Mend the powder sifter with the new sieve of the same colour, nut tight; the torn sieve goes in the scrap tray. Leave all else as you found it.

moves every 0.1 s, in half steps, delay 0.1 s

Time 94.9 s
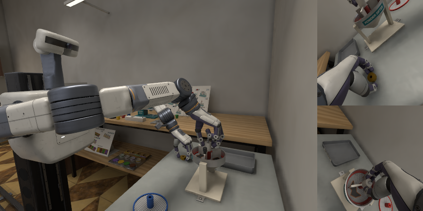C509 R539558385500600500600500492019t515529625i524563626m506563626r491540566l479539559e453513329 L522594432500600500417500556038t516479624i524426625m506427625r490459558l478459553e472522520

Rt501506498i499495498m500497498r499500499l500500499 Lr500500503l501502503
Rt501513496i498491497m500493497r500500497l500500497 L502500500r500500502l501501503
Rt502518494i498489496m500491496 Lr500500502
R500492500m500493497r500500497 Lr500500502l500500502
R500472500t502518494i498489496m500492497r500500497l501501498 Lr500500502
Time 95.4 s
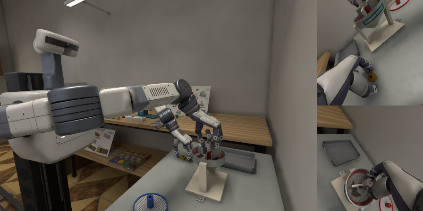C509 R538558385500600500600500492015t515531624i524561626m506561625r490540564l479540557e453513329 L522594432500600500417500556041t515481624i524425625m506425625r490460563l479461558e472522520

R502442500l501501498 Lr500500502
R500412500r500500497l501501498 Ll500500501
R498392502t502515496i498490497m500493498r500500497l500500498
R496380501t501512496i498492497m500495498l500500498
R481396502i498492498r500501497l500500498 L500490500
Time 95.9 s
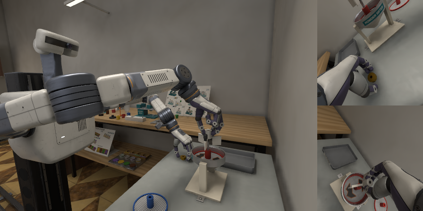C509 R538544385500600500600500492015t515531624i524561626m506561625r490540560l479541554e452506331 L522594432500600500417500556041t515481624i524425625m506425625r490460566l478461559e472522520

R454424505l500501498 L500472500
R425470508 L502448502500502500500
R405514508 L507430507500508500500e486478511
R402552509t502515496i498491497m500494498r499501499 L515414509500514500500t500498500i500501500m500501500e483468513
R406580510t503516495i498490496m499493497 L524398505500520500500t500492499i500504499m500504499r500500499l501499499
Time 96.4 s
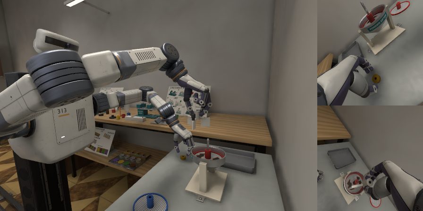C509 R526529386501600500600499492015t515531624i524561626m506561625r491541557l479541552e447497326 L522586433500600500418500558041t515481624i524425625m506425625r490460566l478461560e470520522

R419594509t503518494i498489496m499492497r499502499 L529392489500522500500t500497500i500502500m500502500r500500501l501500500
R427602508 L534390472500524500500t500491499i500505499m500505499r500500498l500499498
R436606506 L536398450500524500500t500499500i500501500m500501500r500500501l500500501
R446612506 L540410432500524500500t500492499i499504500m500505499r500499498l500500499
R456616504 L539426416500522500500t499505501i500499501m500498501r500500501l500500501e552458423
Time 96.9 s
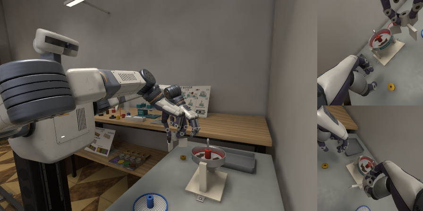C509 R507551388501600500600499492014t515531624i524560626m505560625r490543556l478542551e444504315 L529561429500600500430500571029t516473623i524430625m506430624r490460565l479461558e472512519

R467618504500500502500 L537440403500522500500m500498501r500500501e552458412
R475612501 L535452395500522500500
R485598501 L530464390500522500500i500499500
R494574501 L522478388500522500500
R498550502 L513490391500522498500
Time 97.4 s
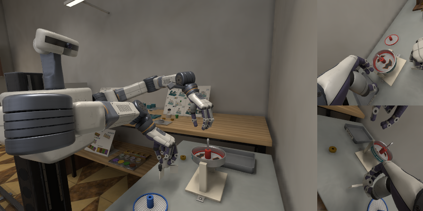C509 R499578389500600500600500492014t515531624i524560626m505560625r490543556l478542551e446516313 L538547406499600500445500583034t514478624i524429626m506428625r490460566l478461559e484503498

R500528500 L502498407500518498500e526496420
L493504429498514500500e515496442
L492504460498508500500e508498469
L495504483
hold
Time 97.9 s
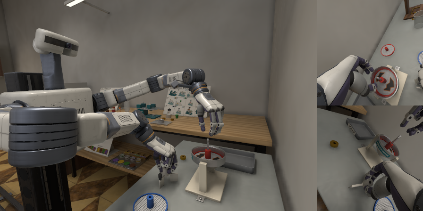C509 R499584389500600500600500492014t515531624i524560626m505560625r490543556l478542551e447520313 L538546386499600500457500590035t514478624i523428625m506428625r490460566l478461559e491503480

hold
hold
R500502500t501514496i498492497m500495498 L502516500
Rt500505499i499497499m500498499 L502536500
Rt500499500i500501500m500501500 L502558500
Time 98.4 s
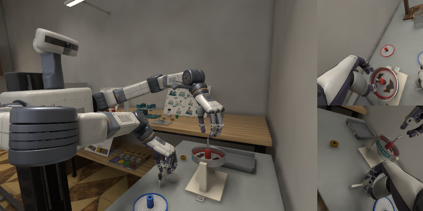C509 R499585389500600500600500492015t515531624i524561626m505560625r490543556l478542551e447520313 L538548385500600500457500590035t514478624i523428625m506428625r490460566l478461559e491503480

Rt500497500i500503500m500503500 L500568500
Rt500495500i500505500m500505500 L500570500
Rt500488500i500514499m500513500r500500503l500499502 L500564500t501494500i500506500m500506500e504520501
Rt500491500i500511499m501511500r500499504l501498506 L500548500t501488500i500512500m500512500
Rt500495500i500507500m501507500r500498507 L500530500t500488500i500513500m500512500
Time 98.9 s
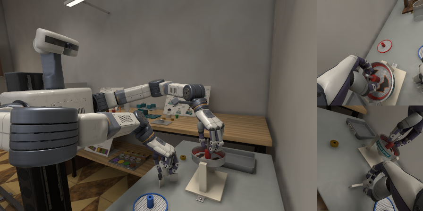C509 R499585389500600500600500492033t515522624i524570625m505570625r490542558l478541552e447520313 L539563385500600500457500590029t515475624i524431626m506431626r490460566l478461559e492509481

R500498500i499501500r500499504l500499502 L498514500t500498499i500502499m500502499
Rt500501500r500501503l500500502 L500506500t500494498i500501499m500501498r500500498l501500499
Rr500500502l500500502 Lt501487496i499504498m500504497r500500497l501500497
Ri500499500r500500502 Lt502484495i499507498m500507497
Rl500500502 Lt501485495r500500497
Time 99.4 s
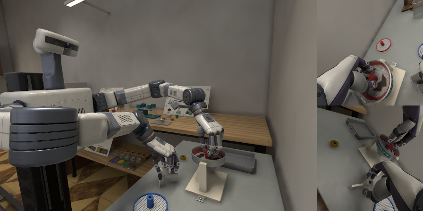C509 R499585389500600500600500492039t515520624i523574625m506574625r490541564l478539558e447520313 L538566385500600500457500590014t515468624i524439625m506438624r490460564l479461558e492511481

Rr500499501 L500490498t501484495i499508498m500508498r500500497l500500498
Rr500499501 L500470498l500500498
R500490500 L502442498t501485495r500500497l500499498
R500470500r500500501 L500412500t501484495r500500497l501499498
R500442498 L500396500e491456492
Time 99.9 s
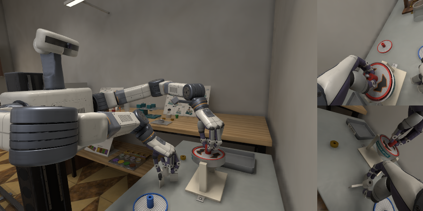C509 R499584389500600500600500492038t515520624i524573625m506574625r490540565l478539560e447520313 L539559385500600500457500590013t516468624i524440625m507438625r490460560l479460554e492509481

R503420494 L502392500r500499498l500499498e490452490
R513418476t500503500i500499500m500499500 L514414513
R533438445t501509499i500496500m500496499r500500498l501500498 L534446533
R551468418t500504500i500499500m500498500r500500499l501500500 L559486554r499499499l500499498
R562494400t500498500i500501500m500500501r500500501 L577518566
